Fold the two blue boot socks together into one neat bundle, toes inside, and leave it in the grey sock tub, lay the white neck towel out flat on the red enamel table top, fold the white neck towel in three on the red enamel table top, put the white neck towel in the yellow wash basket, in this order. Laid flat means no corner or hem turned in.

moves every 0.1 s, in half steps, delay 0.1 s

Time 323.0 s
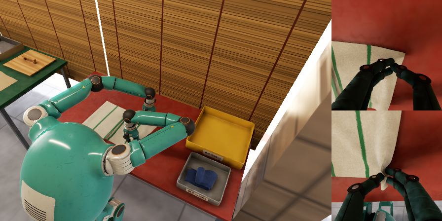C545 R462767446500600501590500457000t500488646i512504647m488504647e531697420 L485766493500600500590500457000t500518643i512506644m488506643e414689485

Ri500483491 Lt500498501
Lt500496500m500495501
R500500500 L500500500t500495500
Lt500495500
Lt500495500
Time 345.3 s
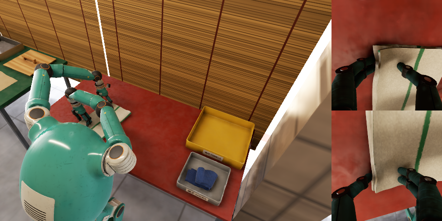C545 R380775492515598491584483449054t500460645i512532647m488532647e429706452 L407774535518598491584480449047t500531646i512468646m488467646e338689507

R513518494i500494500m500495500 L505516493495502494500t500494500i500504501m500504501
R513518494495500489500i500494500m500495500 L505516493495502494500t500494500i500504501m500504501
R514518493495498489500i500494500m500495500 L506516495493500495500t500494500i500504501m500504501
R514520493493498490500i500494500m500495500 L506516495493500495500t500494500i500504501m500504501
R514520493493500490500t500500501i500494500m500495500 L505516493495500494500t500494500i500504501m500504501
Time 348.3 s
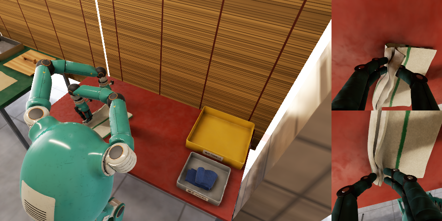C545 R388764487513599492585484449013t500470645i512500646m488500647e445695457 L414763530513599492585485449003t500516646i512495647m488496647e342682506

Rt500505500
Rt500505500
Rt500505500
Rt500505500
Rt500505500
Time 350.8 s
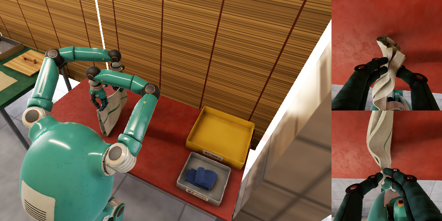C545 R421720472499600500593501464000t500483646i512500647m488501647e491671447 L438720515500600500593500464003t500515646i512495648m488496647e366660498

R596464512500462500500 L539464519506462495500
R600470517498460501500e562492455 L539468523506460495500
R603472518499460498500e557482449 L539470523506460495500
R602472520500460500500e550478448 L539472523506460495500e539492480
R601476523500458500500e544490453 L536480522508458494500e539492480
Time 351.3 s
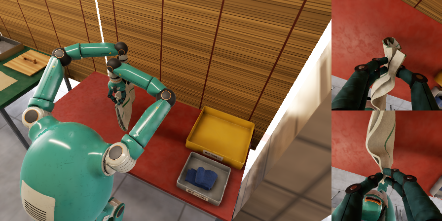C545 R448710475500600500600500497000t500483646i512500646m488501647e508669436 L449709520503600505600497497003t500515646i512495647m488496647e376656494

R601476527502458499500e536484455 L539474519511458490500
R602486529499458498500e529494465 L539486516512460489500
R601486532500458500500e526502471 L541488511513460487500
R601492536500458500500t500524488e519498475 L542492508514460484500
R602494538502458499500e512500485 L543494505515462481500
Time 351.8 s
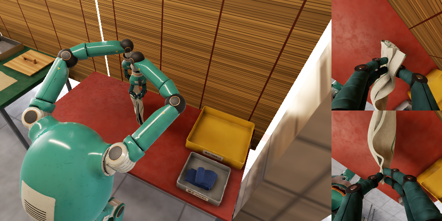C545 R475704482499600500594501534000t500483646i512500646m488501647e518667426 L459705525507598516593488534003t500516646i512496647m488496647e386654489

R600492539502458499500e507502492 L543494505515462481500
R598496538503460496500e503500496 L545496504514462479500
R599494542506462495500e498496501 L549496504516464478500
R599494542508462494500 L551498503517466476500
R597498541512464492500 L555500503519468475500
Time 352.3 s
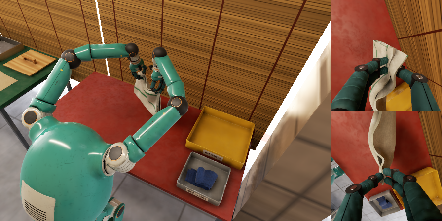C545 R502703493501600501576499566000t500483646i512500646m488501647e520667423 L471703527516593533572466560002t500516646i512496647m488496646e392652484

R596500544515466490500 L562500503520472472500
R594500544518468487500 L564500502521474471500
R589500543520470486500 L561502501521476471500
R577500537518474487500 L555500502518480473500
R559500528512480489500 L541502502512486479500
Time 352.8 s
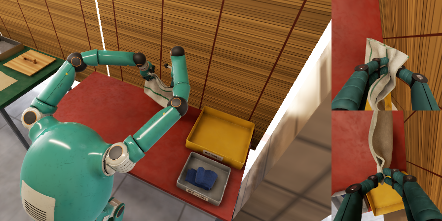C545 R528702504507599515552483584000t500484646i512499646m488501647e520670425 L488703528526580554544441567002t500516646i512496647m488497646e401652477

R534500519507486492500 L525500501509492487500
R514500511 L510500502505496493500
R504500503
hold
hold
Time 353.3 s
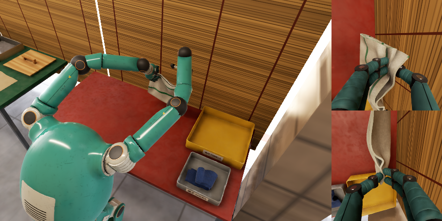C545 R537703509510597522542476588000t500484646i512499646m488501647e519671427 L494703529530573562532432566002t500516646i512497647m488497646e405653474

R500500500502500499500
hold
L500498500
L498498501500498500500
hold
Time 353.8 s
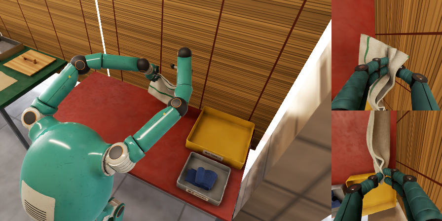C545 R537703509511597523542475587000t500484646i512499646m488501647e520671426 L494703529530573561532432566002t500516646i512497647m488497646e405653474

L500498500
hold
hold
hold
hold
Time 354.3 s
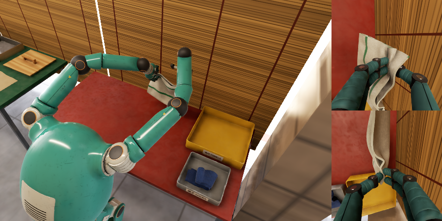C545 R537703509511597523542475587000t500484646i512499646m488501647e520671426 L494703529529573562532432566002t500516646i512497647m488497646e405653474

hold
hold
hold
hold
hold
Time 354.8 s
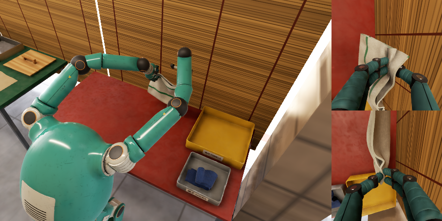C545 R537703509511597523542475587000t500484646i512499646m488501647e520671426 L494703529529573562532432566002t500516646i512497647m488497646e405653474

hold
hold
hold
hold
hold
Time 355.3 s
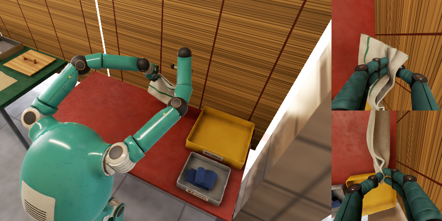C545 R537703509511597523542475587000t500484646i512499646m488501647e520671426 L494703529529573562532432566002t500516646i512497647m488497646e405653474

hold
hold
hold
hold
hold
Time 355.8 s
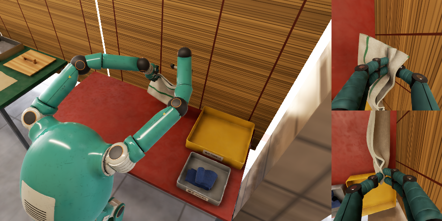C545 R537703509511597523542475587000t500484646i512499646m488501647e520671426 L494703529529573562532432566002t500516646i512497647m488497646e405653474

hold
hold
hold
E491489
E472466
E453442
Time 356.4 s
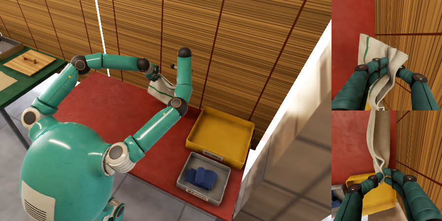C545 R537703509511597523542475587000t500484646i512499646m488501647e520671426 L494703529529573562532432566002t500516646i512497647m488497646e405653474

E446433
E457447
hold
hold
hold
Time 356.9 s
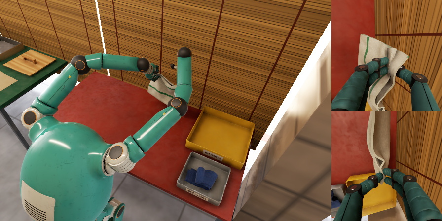C545 R537703509511597523542475587000t500484646i512499646m488501647e520671426 L494703529529573562532432566002t500516646i512497647m488497646e405653474

hold
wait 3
B500499500
B501496500
B501493500
B501489500
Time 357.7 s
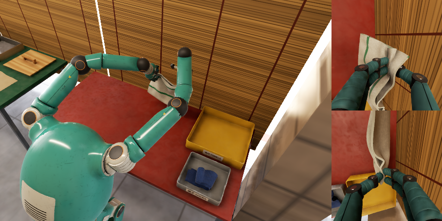C545 R537703508511597523542475587000t500484646i512499646m488501647e521671426 L494702529529573562531432566002t500516646i512497647m488497646e406653474

B502486499
B503483499
B503480500
B503477500
L502500499 B504474499
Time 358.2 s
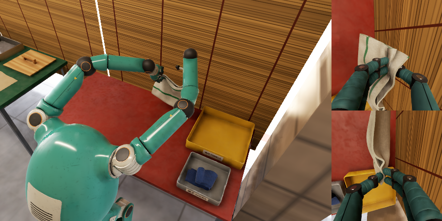C545 R545703506511597523542475587000t500484646i512499646m488501647e528671423 L502703526529573562532432566002t500516646i512497647m488497646e413653472

B504472499
B505469499
B505467499
B505465499
B505464500
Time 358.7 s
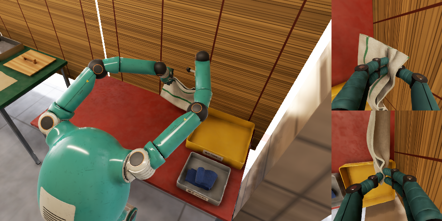C545 R561703501511597523542475587000t500484646i512499646m488501647e543671418 L518703521530573561532432566002t500516646i512497647m488497646e429653467

B506463500
B506462499
B506461499
B506460499
B506460499
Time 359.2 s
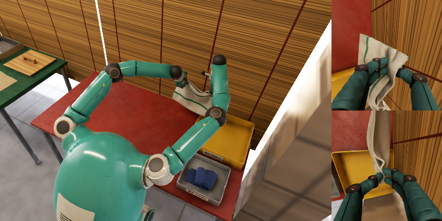C545 R580703494511597523542475587000t500484646i512499646m488501647e563671412 L537703515530573561532432566002t500516646i512497647m488497646e448653461

B506460499
B505461499
B505462499
B505463499
B506464499
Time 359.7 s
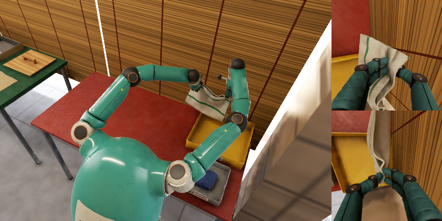C545 R601703487511597523543475587000t500484646i512499646m488501647e583671405 L558703508530573561532432566002t500516646i512497647m488497646e469653454

B506465499
B505467499
B504470499
B504472499
B504475500
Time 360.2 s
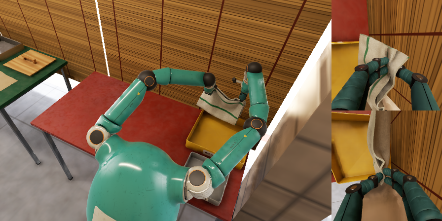C545 R619703481511597522543475587000t500484646i512499646m488501647e601671399 L577703502530573561533432566002t500516646i512497647m488497646e487653449

B503477500
B503480500
B503483499
B502487499
B501490500
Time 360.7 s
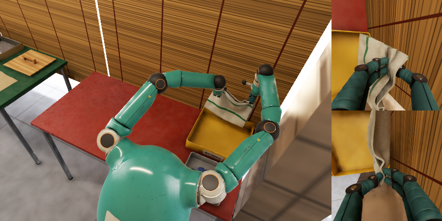C545 R631703477511597523543475587000t500484646i512499646m488501647e612671395 L588703498530573561533432565002t500516646i512497647m488497646e498653445

B501494500
B501497500
hold
hold
hold
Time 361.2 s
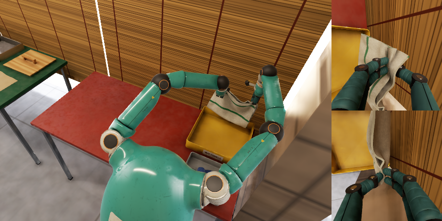C545 R634703476511597522543475587000t500484646i512499646m488501647e615671394 L591703497530573561533432565002t500516646i512497647m488497646e501653444

hold
hold
hold
hold
hold
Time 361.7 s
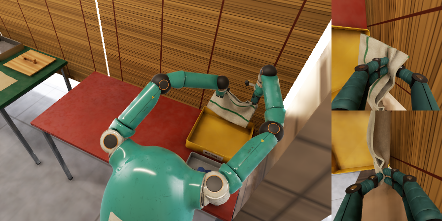C545 R633703476511597522543475587000t500484646i512499646m488501647e615671394 L591703497530573561533432565002t500516646i512497647m488497646e501653444

hold
hold
hold
hold
R501510504 L501514504
R502520509502500499500 L504530507
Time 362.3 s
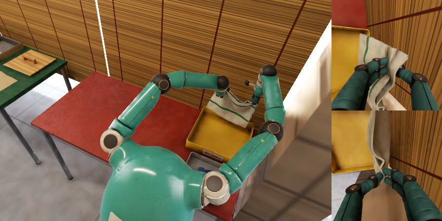C545 R633703476511597522543475587000t500484646i512499646m488501647e615671394 L591703497530573561533432565002t500516646i512497647m488497646e501653444

R506536516 L506554513
R509550519504498499500 L507568517499500498500
R506560516506498498500 L506580516497500500500
R502564509509500495500 L504584510494498500500
R496568493510500494500 L497584497490498504500
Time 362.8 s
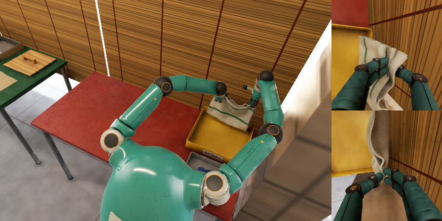C545 R635713480512596525542472586000t500484646i512499646m488501647e617676394 L592717500530574560533433566002t500516646i512497647m488497646e504660447

R489572475513500494500 L492578485486500505500
R481568461516500494500 L487568474481500509500
R476564452517498493500 L481560466480500510500
R473562449513498494500 L480554462478500511500
R472562447510500496500 L478550460477500513500
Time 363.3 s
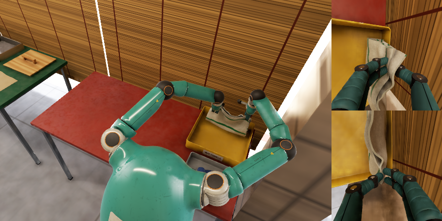C545 R632731473519591537540458582000t500484646i512500646m488501647e629683378 L590738496525583550536444575002t500516646i512496647m488497646e506668451

R472560447509500498500 L479548458475498514500
R474558446 L477548456475498514500
R475558447 L477546453474500513500
R476558449e508506469 L477544453474500513500
R477556453494500502500 L479542458477500513500
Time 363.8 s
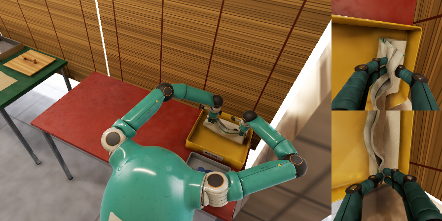C545 R625747459522588543538452579000t500484646i512500646m488501647e634688364 L584751484515594529541467585002t500515645i512496647m488496647e505674454

R479552458491500505500 L480542462478500511500
R481552461485500508500 L482542465481500509500
R484548466481500509500 L486540469484498509500
R485548471480498510500 L487538474488500508500
R487546474478500511500t500523489i500484491m500482490 L487536477491500505500t500478489m500517491
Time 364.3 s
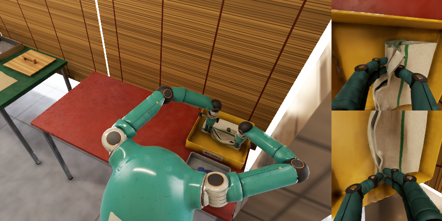C545 R619761448517592534540462583000t500484646i512500646m488501647e635690361 L579763473506599511543488589002t500515645i512495648m488496647e506681456

R490540480478500511500t500515493i500494495m500492494 L489534478493500504500t500487494i500508494m500507495
R491534481480500510500t500501498i500512500m500511499 L491528481493500504500t500505499i500487499m500487499
R495520488487500506500t500490500i500518500m500522500 L494516487494500502500t500518500i500478499m500481499
R496506493494500502500t500487500i500525500m500520500 L496504493t500522501i500479500m500474500
R499500496497500503500t500488501i500520501m500519501 L498500494i500479500m500479500
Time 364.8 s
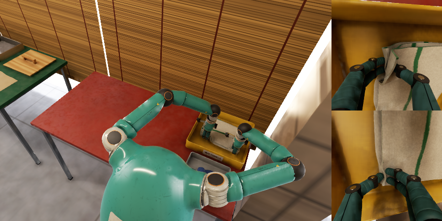C545 R617771442509598517543481588008t500483644i512508646m488510646e635693365 L577770468502600504544495590017t500520644i512486647m488486646e506686457

R499498496497500503500t500495500i500511500m500509500 L498500494498500501500t500507500i500488500m500488500
R499498496i500504500 L498500494t500501500i500494500m500496500
R497500497497500500500m500501500 L496500493
R497500497496500501500 L496498493497500500500e499490498
R497500497 L496500495
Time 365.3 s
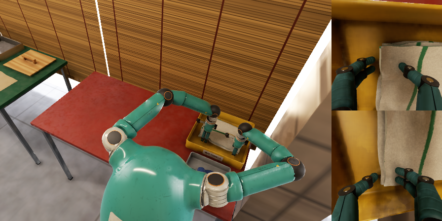C545 R616771441507599515543483589037t500472645i512526646m488526646e635693365 L576770466501600503544497590052t500535645i512467647m488466647e506685457

R499498496498500501500 L496500495498500501500
R498500494497500503500 L498500494
R498500494496500501500 L498500494498500501500
R497500497496500501500 L498500494
R497500497 L496500493
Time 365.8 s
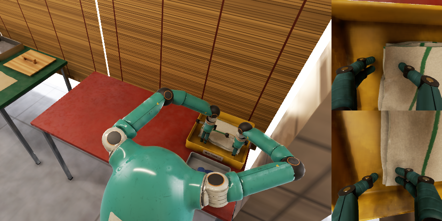C545 R615771440506599512543487589037t500472645i512526646m488526646e635693365 L575770465501600501544498590051t500535645i512467647m488466647e506684457

R499498496497500503500 L496498493498500501500
R499492496 L498492494
R499480496496500501500 L499480496
R500450497493500504500e495474504 L497452497
R500422497491500505500 L496426495
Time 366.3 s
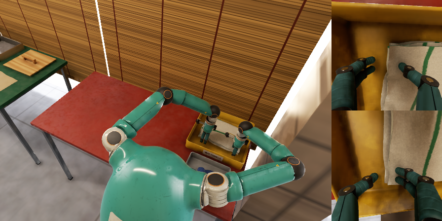C545 R615769439504600509543490590037t500472645i512526646m488526646e635693365 L574768463500600501544500590051t500535645i512467647m488466647e506682457

R495410491490500504500 L494412487
R489410478490500504500 L489414475
R481418461493500504500 L477422456
R474428446 L467430438
R467438433 L461440425498498501500
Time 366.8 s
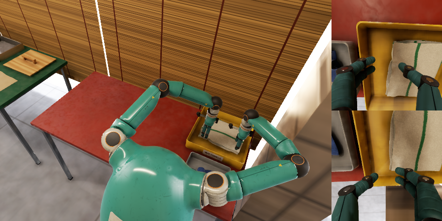C545 R612747434500600501544499590037t500472645i512526646m488526646e634684362 L572747457500600500544499590051t500535645i512467647m488466647e500668456

R464446425497500500500 L458446417
R464452425e498474440 L458452417
R468458430e495476446 L462458424
R475468447 L471468443
R484480466 L480478462
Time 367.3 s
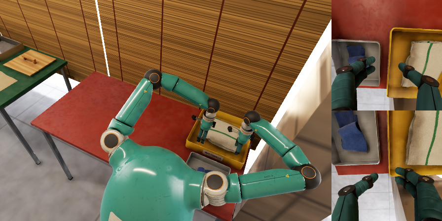C545 R603733415501600501544499590037t500472645i512526646m488526646e634677347 L561733436500600500543500590051t500535645i512467647m488466647e492652451

R492490485 L490490482
hold
R500500500
R500500500
hold
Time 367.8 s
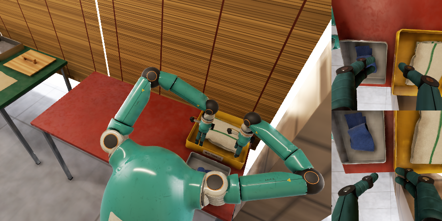C545 R601730410500600500544500590037t500472645i512526646m488526646e633676344 L559730431500600500543500590051t500535645i512467647m488466647e490649450

hold
hold
R500498500
hold
hold
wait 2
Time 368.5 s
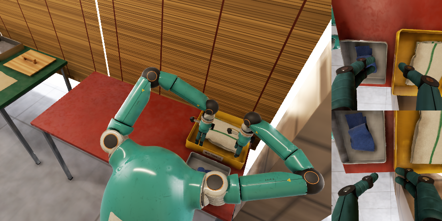C545 R601730410500600500544500590037t500472645i512526646m488526646e633676344 L559730431500600500543500590051t500535645i512467647m488466647e490650450

hold
hold
hold
hold
hold
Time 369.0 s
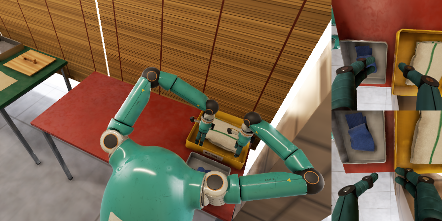C545 R601730410500600500544500590037t500472645i512526646m488526646e633676344 L559730431500600500543500590051t500535645i512467647m488466647e490650450

done
